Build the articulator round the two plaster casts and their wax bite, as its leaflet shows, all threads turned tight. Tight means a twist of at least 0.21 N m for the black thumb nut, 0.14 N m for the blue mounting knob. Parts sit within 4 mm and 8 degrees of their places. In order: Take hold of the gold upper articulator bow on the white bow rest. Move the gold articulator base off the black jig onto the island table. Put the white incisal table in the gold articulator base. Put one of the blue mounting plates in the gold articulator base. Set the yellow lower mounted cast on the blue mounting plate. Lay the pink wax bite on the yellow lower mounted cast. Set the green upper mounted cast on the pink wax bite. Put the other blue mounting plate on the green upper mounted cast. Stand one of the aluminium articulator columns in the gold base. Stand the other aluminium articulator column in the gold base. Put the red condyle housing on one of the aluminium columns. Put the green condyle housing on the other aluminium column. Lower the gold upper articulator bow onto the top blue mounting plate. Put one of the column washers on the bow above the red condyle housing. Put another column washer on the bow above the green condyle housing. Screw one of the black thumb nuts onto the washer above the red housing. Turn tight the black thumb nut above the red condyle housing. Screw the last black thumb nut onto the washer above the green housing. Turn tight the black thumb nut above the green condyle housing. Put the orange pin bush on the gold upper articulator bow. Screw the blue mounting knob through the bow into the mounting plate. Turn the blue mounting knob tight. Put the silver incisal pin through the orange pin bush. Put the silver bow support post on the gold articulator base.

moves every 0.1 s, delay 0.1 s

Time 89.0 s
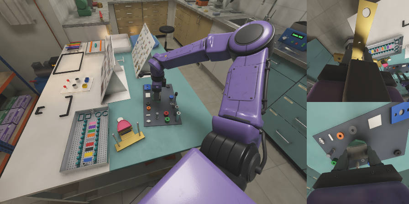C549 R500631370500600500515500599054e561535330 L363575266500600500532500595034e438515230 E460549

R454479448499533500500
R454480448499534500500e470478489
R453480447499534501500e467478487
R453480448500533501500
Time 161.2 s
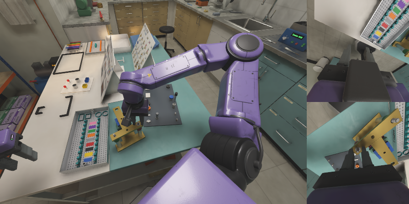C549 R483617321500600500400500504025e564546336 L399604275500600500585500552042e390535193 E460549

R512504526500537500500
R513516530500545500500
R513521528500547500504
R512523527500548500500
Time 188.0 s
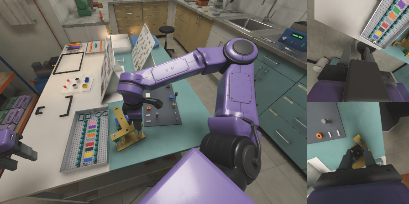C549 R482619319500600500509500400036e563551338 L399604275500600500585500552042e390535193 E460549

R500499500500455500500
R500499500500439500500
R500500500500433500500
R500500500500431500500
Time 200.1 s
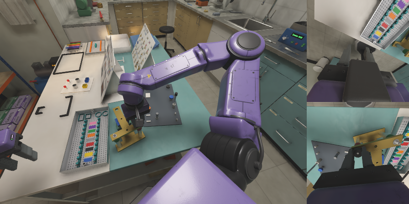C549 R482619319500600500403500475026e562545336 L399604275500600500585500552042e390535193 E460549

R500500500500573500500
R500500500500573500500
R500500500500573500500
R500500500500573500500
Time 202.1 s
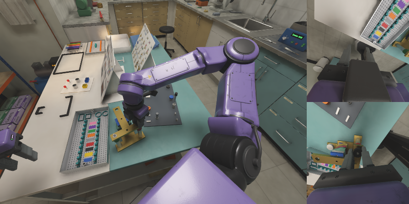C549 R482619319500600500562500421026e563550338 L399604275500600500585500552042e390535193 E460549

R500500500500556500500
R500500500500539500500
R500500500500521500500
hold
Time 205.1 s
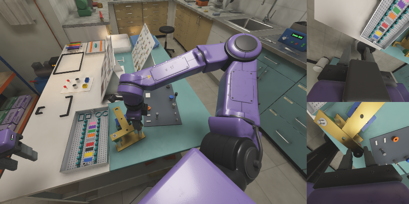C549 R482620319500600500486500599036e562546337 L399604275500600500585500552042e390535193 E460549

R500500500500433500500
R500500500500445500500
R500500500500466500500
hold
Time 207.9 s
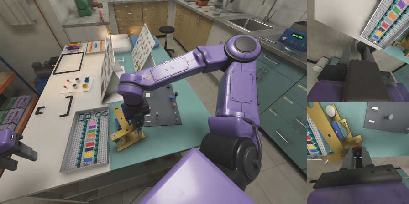C549 R482620319500600500596500528025e562548337 L399604275500600500585500552042e390535193 E460549

R500500500500528500500
R500500500500527500500
R500500500500527500500
R500500500500527500500
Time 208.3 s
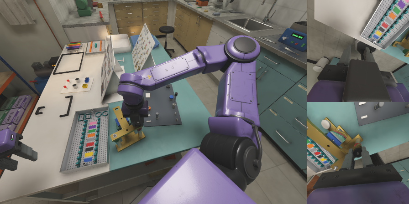C549 R482620319500600500600500495025e562548337 L399604275500600500585500552042e390535193 E460549

R500500500500527500500
R500500500500527500500
R500500500500527500500
R500500500500527500500
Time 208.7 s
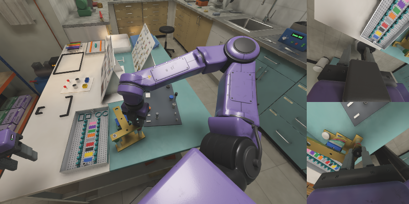C549 R482620319500600500593500464025e563549338 L399604275500600500585500552042e390535193 E460549

R500500500500527500500
R500500500500527500500
R500500500500526500500
R500500500500521500500
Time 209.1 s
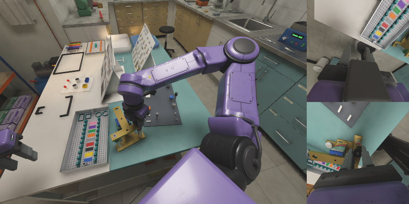C549 R482620319500600500578500437025e563549338 L399604275500600500585500552042e390535193 E460549

R500500500500516500500e499504501
R500500500500512500500
R500500500500510500500
R500500500500510500500
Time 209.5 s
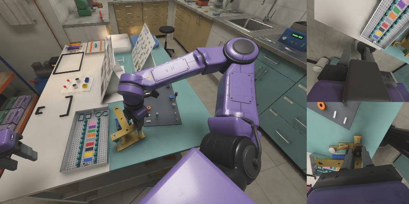C549 R482619319500600500567500425025e563550338 L399604275500600500585500552042e390535193 E460549

R500500500500497500500
hold
hold
hold
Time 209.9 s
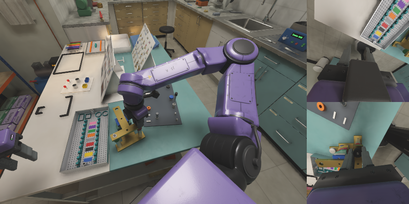C549 R482619319500600500568500426025e563550338 L399604275500600500585500552042e390535193 E460549

hold
R500500500500509500500
R500500500500517500500
R500500500500517500500
R500500500500511500500
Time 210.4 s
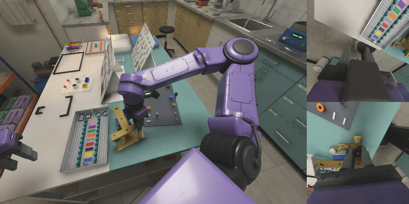C549 R482619319500600500560500420025e563550338 L399604275500600500585500552042e390535193 E460549

hold
hold
hold
R500500500500501500510
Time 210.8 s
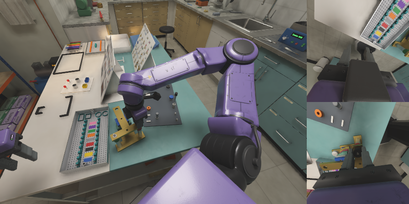C549 R482619319500600500556500417025e563550338 L399604275500600500585500552042e390535193 E460549

hold
hold
hold
R500498500
R500487500
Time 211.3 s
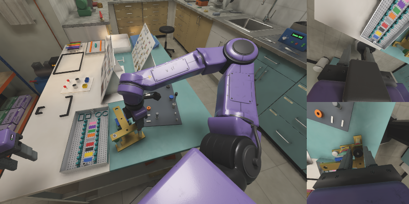C549 R482620319500600500555500417035e563550338 L399604275500600500585500552042e390535193 E460549

R502477505500498500500
R510479522500492500500
R519490542500485500500
R527505558500478500500
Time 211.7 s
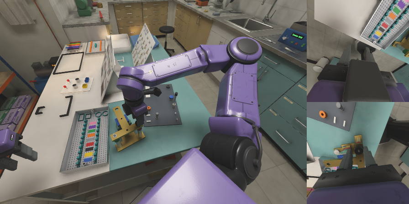C549 R484614323500600500559500419035e568550337 L399604275500600500585500552042e390535193 E460549

R531514565500473500504
R532520567501469500500
R532521568501467500500
R531521568501465499500
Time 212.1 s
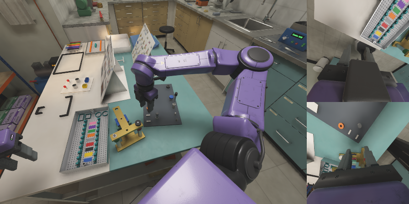C549 R493618344499600499581500442039e578557334 L399604275500600500585500552042e390535193 E460549

R532520568501464499500
R532521568501463499500
R532521568501463500500
R532521568501463500500
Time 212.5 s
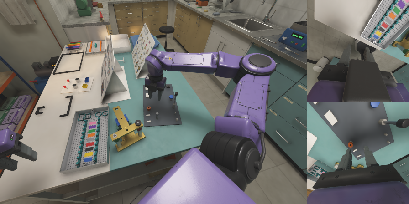C549 R504625368500600499598500480039e580560334 L399604275500600500585500552042e390535193 E460549

R532520568501464500500
R532520568502466500500
R532520568502468500500
R531520567502471500500
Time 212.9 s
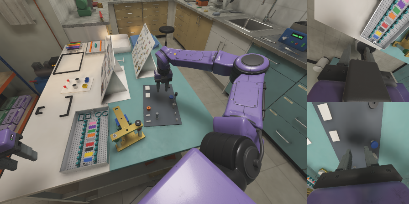C549 R514631391500600499598501521039e575561337 L399604275500600500585500552042e390535193 E460549

R529519563501474500500
R523515552501480500500
R517511538501487500500
R509506522502493500500
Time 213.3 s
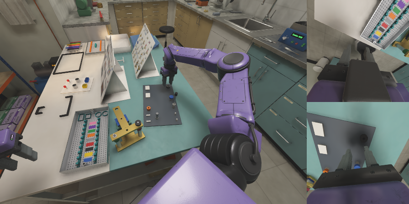C549 R523638410500600498588501548039e564563341 L399604275500600500585500552042e390535193 E460549

hold
hold
hold
hold
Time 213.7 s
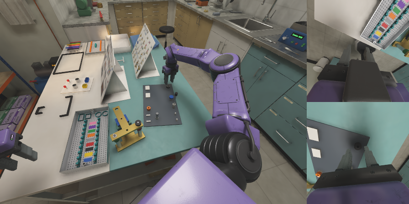C549 R525639414500600500586500552039e562564342 L399604275500600500585500552042e390535193 E460549

hold
hold
R500509500
R500519500
R500526500
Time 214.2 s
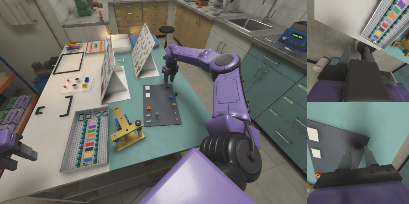C549 R525640415500600500586500551039e562565342 L399604275500600500585500552042e390535193 E460549

R500525501
R500520501
R500514500
hold
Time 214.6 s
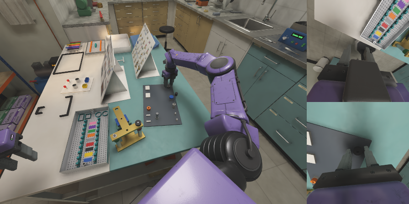C549 R525648415500600500586500551039e560568343 L399604275500600500585500552042e390535193 E460549

R500503499
hold
hold
hold
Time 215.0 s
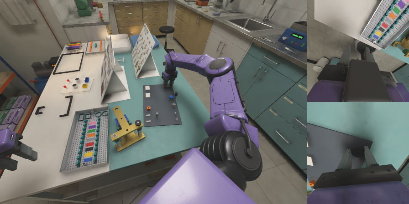C549 R525649415500600500586500551039e561568343 L399604275500600500585500552042e390535193 E460549

R500500500500500500481
hold
hold
hold
hold
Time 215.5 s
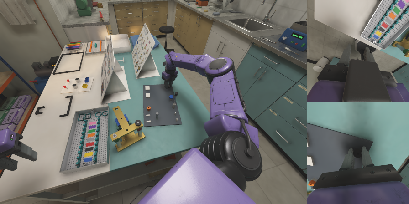C549 R525650415500600500586500551026e561568343 L399604275500600500585500552042e390535193 E460549

R500500500500500500493
R500500500500500500504
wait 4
R500491499
R498482496500498500500
R490473484500492500500
R480471468500485500500
R471473453500479499500
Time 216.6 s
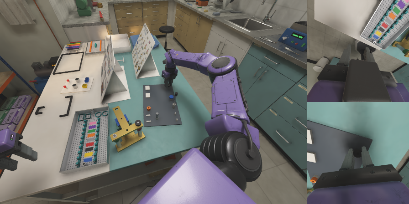C549 R523644412500600500583500556026e565564341 L399604275500600500585500552042e390535193 E460549

R466476444499475499500
R463479440499471500500
R462479439499468500500
R462480438499466500500
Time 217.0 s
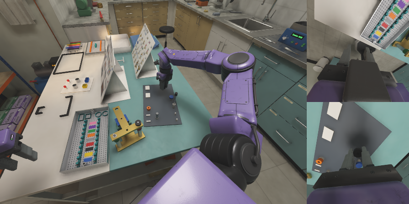C549 R512636394500600501563499578026e572560338 L399604275500600500585500552042e390535193 E460549

R462479438499465500500
R462479437499463500500
R462479438499462500500
R462479438499462500500
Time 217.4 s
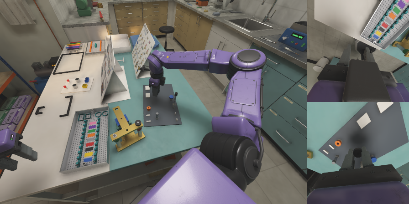C549 R499628373500600501526499596026e573556336 L399604275500600500585500552042e390535193 E460549

R462480438499462500500
R462480438499462500500
R462479438499461500500
R462479438499462500500
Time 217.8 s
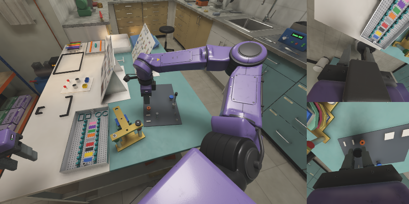C549 R487622352500600501482499598026e566549336 L399604275500600500585500552042e390535193 E460549

R462479438499463500500
R462480438499465500500
R462479438499467500500
R462480438499469500500
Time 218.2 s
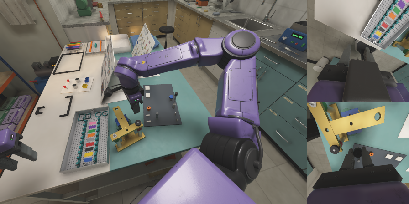C549 R474614331501600501443499582026e554541336 L399604275500600500585500552042e390535193 E460549

R463480440499472500500
R468483447499477501500
R474486457499483501500
R482491470499489501500
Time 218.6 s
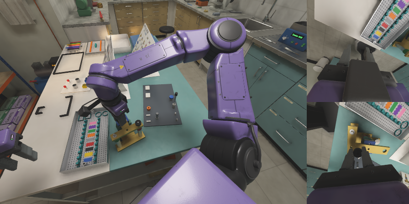C549 R463608312501600501420500560026e541535333 L399604275500600500585500552042e390535193 E460549

R488494480499493500500
hold
R497499495
hold
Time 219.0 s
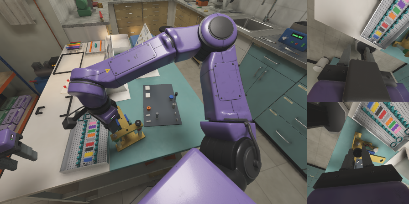C549 R459606305500600501416500554026e537534332 L399604275500600500585500552042e390535193 E460549

hold
hold
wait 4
R500508500
R500517500
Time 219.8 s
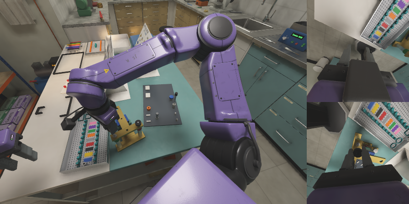C549 R459606305500600500416500554026e536534332 L399604275500600500585500552042e390535193 E460549

R500524500499500500500
R500524500
R500520500
R500515500
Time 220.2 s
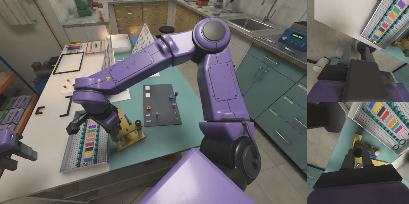C549 R459614305500600500416501554026e534537334 L399604275500600500585500552042e390535193 E460549

R500512500
R500511500
hold
R501504500
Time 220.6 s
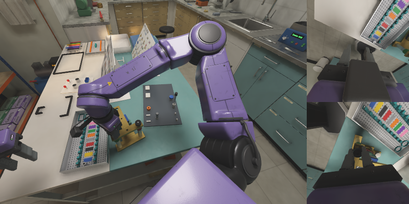C549 R459618305500600500416500554026e533539335 L399604275500600500585500552042e390535193 E460549

hold
hold
R500500500500524500500
R500501500501548500500
R500501500501567500500
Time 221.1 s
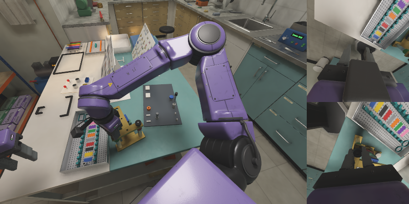C549 R459618305500600500423500564026e533539335 L399604275500600500585500552042e390535193 E460549

R500501500500571500500
R500501500500572500500
R500501500500573500500
R500501500500573500500
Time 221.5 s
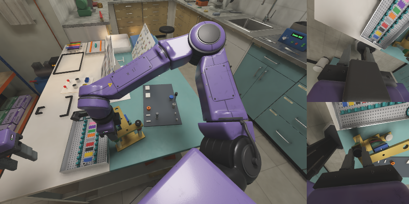C549 R459618305500600500495500600026e533539335 L399604275500600500585500552042e390535193 E460549

R500501501500573500500
R500501500500573500500
R500501500500573500500
R500501500500573500500
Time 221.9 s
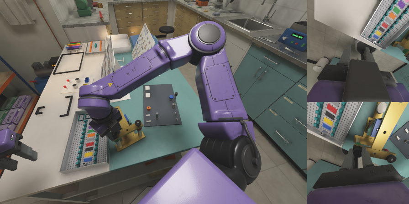C549 R459618305500600500573500569026e534539335 L399604275500600500585500552042e390535193 E460549

R500501500500573500500
R500501500500573500500
R500501500500573500500
R500501500500573500500
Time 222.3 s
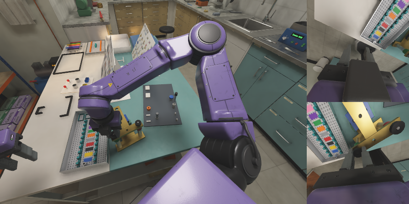C549 R459618305500600500599500489026e533539334 L399604275500600500585500552042e390535193 E460549

R500501500500572500500
R500501500500571500500
R500501500500565500500
R500501500500546500500
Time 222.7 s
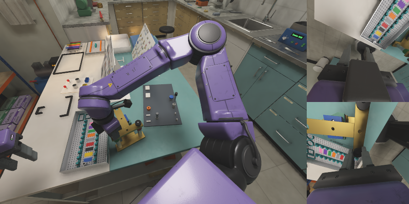C549 R459618305500600500558500419026e533538334 L399604275500600500585500552042e390535193 E460549

hold
hold
hold
hold
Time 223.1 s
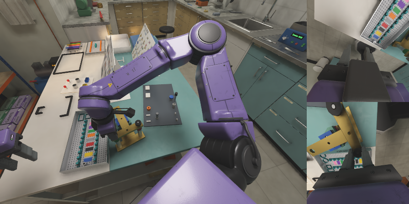C549 R459618305500600500531500405026e533538334 L399604275500600500585500552042e390535193 E460549

R500500500500500500510
hold
R500500500
hold
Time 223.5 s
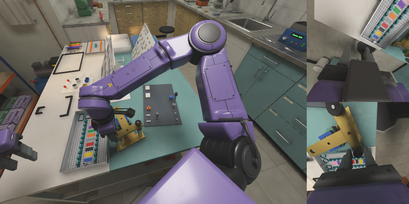C549 R459619305500600500531500405036e533538334 L399604275500600500585500552042e390535193 E460549

R500500500500496500500
R500500500500477500500
R500499500500455500500
R500499500500438500500
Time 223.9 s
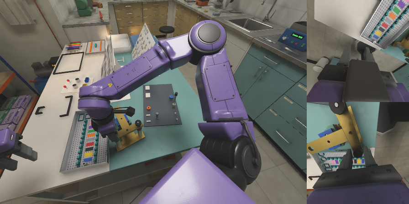C549 R459619305500600500550500414036e533538334 L399604275500600500585500552042e390535193 E460549

R500500500500432500500
R500500500500431500500
R500500500500431500500
R500500500500431500500
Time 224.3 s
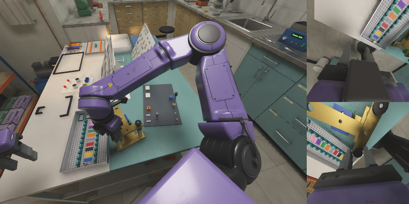C549 R459618305500600500597500477036e534539335 L399604275500600500585500552042e390535193 E460549

R500500500500431500500
R500500500500431500500
R500500500500430500500
R500500500500430500500
